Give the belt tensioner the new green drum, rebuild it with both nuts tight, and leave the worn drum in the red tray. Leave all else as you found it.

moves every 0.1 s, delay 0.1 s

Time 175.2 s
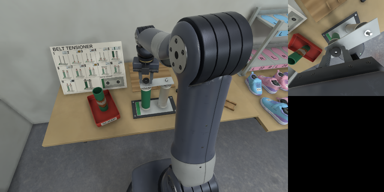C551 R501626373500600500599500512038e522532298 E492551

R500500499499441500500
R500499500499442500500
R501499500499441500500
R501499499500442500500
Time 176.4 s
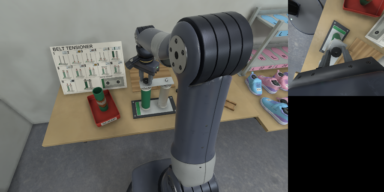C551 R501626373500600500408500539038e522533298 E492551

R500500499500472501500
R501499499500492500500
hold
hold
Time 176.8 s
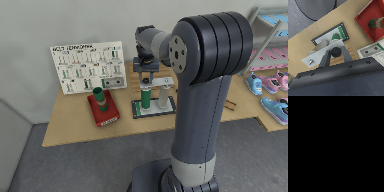C551 R501627373500600500400500504038e522532298 E492551

R500499500500501500482
hold
hold
hold
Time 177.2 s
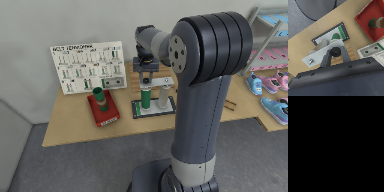C551 R501626373500600500400500505030e522533298 E492551

R501500499500509500500
R501500499500531500500
R501500499501550500500
R500500499501558500500
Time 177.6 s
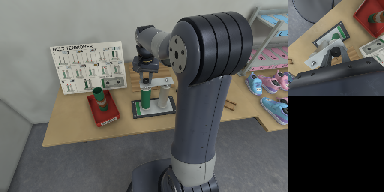C551 R501626373500600500406500535030e522532298 E492551

R500500499501559500500
R501500499501558500500
R501500499501558500500
R501500499501558500500
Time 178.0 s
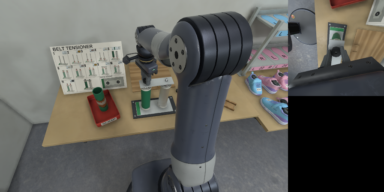C551 R501626373500600500466500594030e522533298 E492551

R501500499501559500500
R501500499501558499500
R501500499501559499500
R501500499501558499500
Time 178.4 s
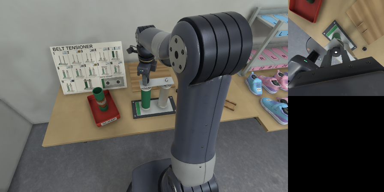C551 R501626373500600499551501586030e522533298 E492551

R501500499501558499500
R501500499501558499500
R501500499501558499500
R501500499501558499500
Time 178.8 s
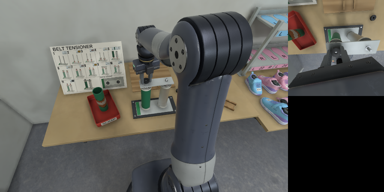C551 R501627373499600499599501517030e522533298 E492551

R501500499501558499500
R501500499501558499500
R501500499500557499500
R500500499500558499500
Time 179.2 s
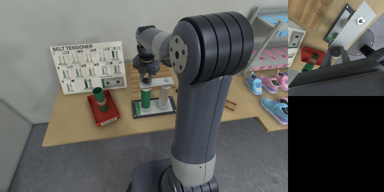C551 R501627373499600500577501436030e523532298 E492551

R500500499500559499500
R500500499500559499500
R500500499500559499500
R500500499500559499500
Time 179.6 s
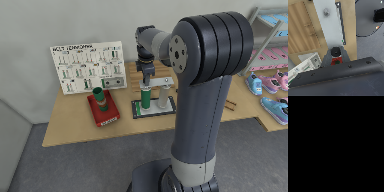C551 R501627373499600500500500400030e522532298 E492551

R500500499500558500500
R500500499500559500500
R500500499500549499500
R500500499500527500500
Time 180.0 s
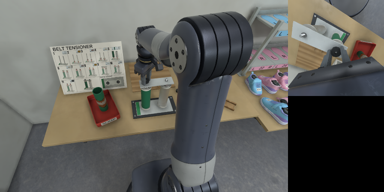C551 R501627373500600500424500435030e522533298 E492551

hold
hold
R500500499500500500510
R500500499500500500508
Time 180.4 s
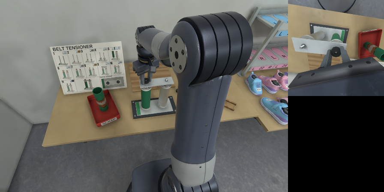C551 R501627373500600500416500446030e522533298 E492551

hold
hold
R501499500500498500500
R501499500500480500500
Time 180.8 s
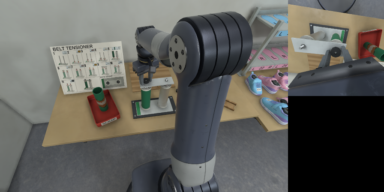C551 R501627373500600500416500446038e522533298 E492551

R501500499500458500500
R501500499500445500500
R501499499500441500500
R501499500500441500500
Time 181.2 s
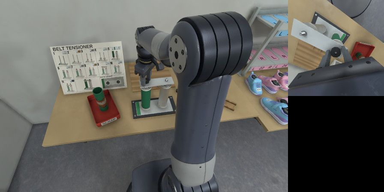C551 R501627373500600500463500407038e522532298 E492551

R501499500499442500500
R500500500499442500500
R500500499500441500500
R501500499500442500500
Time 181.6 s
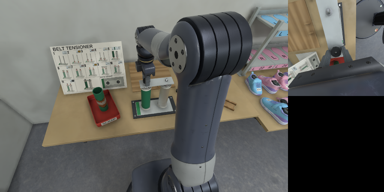C551 R501627373500600500548500412038e522532298 E492551

R501499499499442500500
R501499500499442500500
R501499500499441500500
R501500499500442500500
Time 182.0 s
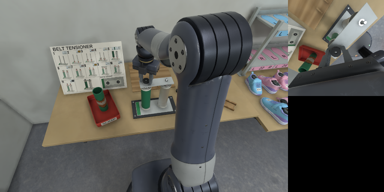C551 R501627373500600500598500480038e522533298 E492551

R500500499500443500500
R500499499499441500500
R501499500499442500500
R501500500499441500500
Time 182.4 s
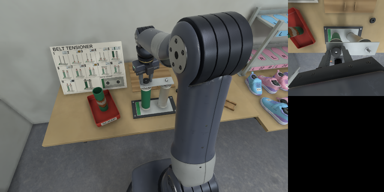C551 R501627373500600500579500561038e522533298 E492551

R501500499500441500500
R500499499500442500500
R500499499499441500500
R501500500499441500500
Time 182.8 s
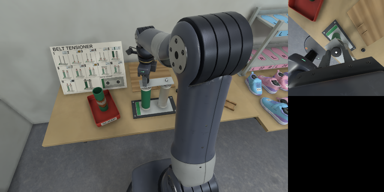C551 R501627373500600500504500600038e522533298 E492551

R501500500500442500500
R501499499500441501500
R500499499499441500500
R501499500499442500500
